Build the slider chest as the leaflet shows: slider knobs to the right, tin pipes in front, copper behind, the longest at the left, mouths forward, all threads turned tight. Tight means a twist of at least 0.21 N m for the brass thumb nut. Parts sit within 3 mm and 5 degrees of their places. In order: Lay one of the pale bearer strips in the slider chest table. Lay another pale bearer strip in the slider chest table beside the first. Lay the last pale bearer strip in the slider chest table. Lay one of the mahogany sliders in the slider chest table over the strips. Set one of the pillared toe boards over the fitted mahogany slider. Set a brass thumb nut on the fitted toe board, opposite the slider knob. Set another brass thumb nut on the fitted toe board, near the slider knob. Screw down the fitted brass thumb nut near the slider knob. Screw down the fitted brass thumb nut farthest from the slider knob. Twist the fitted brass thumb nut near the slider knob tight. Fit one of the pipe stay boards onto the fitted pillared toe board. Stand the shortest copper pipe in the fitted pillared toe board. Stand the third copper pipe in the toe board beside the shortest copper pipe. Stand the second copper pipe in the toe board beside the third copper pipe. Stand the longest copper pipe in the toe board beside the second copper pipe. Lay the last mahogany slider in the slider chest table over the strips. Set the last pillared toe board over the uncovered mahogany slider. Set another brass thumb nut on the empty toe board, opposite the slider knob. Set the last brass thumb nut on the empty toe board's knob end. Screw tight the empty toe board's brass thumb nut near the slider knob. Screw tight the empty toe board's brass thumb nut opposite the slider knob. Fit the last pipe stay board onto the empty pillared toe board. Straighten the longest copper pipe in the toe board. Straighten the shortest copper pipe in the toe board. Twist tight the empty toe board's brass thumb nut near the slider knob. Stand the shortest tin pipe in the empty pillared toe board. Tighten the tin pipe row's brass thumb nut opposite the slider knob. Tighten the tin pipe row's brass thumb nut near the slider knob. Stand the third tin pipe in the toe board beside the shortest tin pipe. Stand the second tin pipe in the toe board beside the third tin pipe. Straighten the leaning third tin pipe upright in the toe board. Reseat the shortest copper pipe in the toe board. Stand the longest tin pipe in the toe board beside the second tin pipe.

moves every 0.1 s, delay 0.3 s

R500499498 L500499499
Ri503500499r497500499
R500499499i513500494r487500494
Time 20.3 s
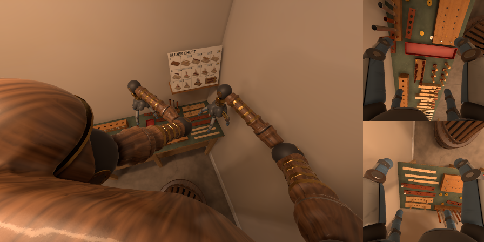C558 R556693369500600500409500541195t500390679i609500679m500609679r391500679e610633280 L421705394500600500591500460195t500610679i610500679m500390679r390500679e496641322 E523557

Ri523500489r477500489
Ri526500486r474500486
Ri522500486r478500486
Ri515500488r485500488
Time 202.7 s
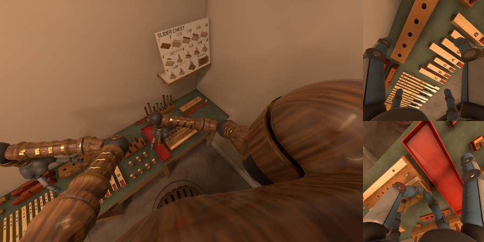C557 R462718349505600504429501571005t500486674i624500674m503511674r381500676e561652330 L320685284500600500591500541195t500610679i610500679m500390679r390500679e420635297 E475556

Rt500493502i519500487m497507501r477500486
Rt500487505i520500486m497515505r478500486
Rt500486506m496519506r484500489
Rt500485506i507500494m499513504r490500492
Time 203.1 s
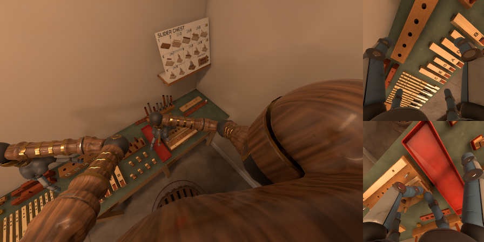C557 R462718349505600504429500571006t500486674i628500671m503511674r376500673e561652330 L320685284500600500591500541195t500610679i610500679m500390679r390500679e420635297 E475556

R502502500t500489504m500505501
Rt500499500i502500498
R503496499500499500500t500503499m500499500
R506493500500497500500t500505499
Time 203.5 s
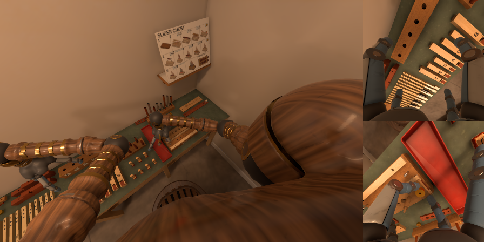C557 R462719350505600505429500571037t500471680i644500659m500528679r356500659e562652329 L320685283500600500591500541195t500610679i610500679m500390679r390500679e421635297 E475556

R506493501500493500500
R504496501500488500500
R502498501500485500500
R501499500500485500500
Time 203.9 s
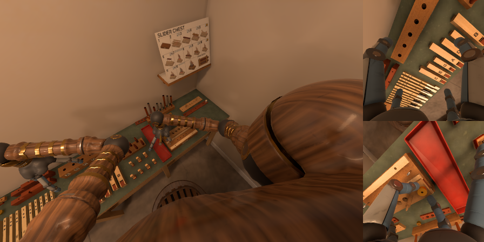C557 R464717350504600505427500568035t500472679i646500658m500527679r354500658e563651329 L320685283500600500591500541195t500610679i610500679m500390679r390500679e421635297 E475556

R501500499500485500500e502488512
R501500499500485500500
R501502500500489500500
R500507499
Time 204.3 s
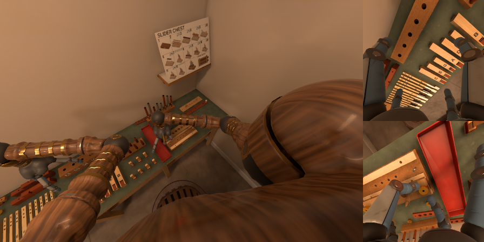C557 R464717350503600506414500551034t500473679i646500658m500527679r354500658e565648333 L320685283500600500591500541195t500610679i610500679m500390679r390500679e420635297 E475556

R500507499500499500500
hold
R501500499
hold
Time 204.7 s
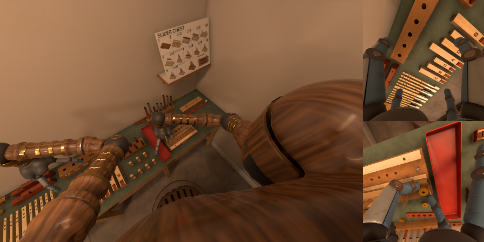C557 R464718351503600506408500539034t500473679i646500658m500527679r354500658e566645336 L320685283500600500591500541195t500610679i610500679m500390679r390500679e420635297 E475556

hold
hold
hold
R501499500
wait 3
Rt500506500m500495500
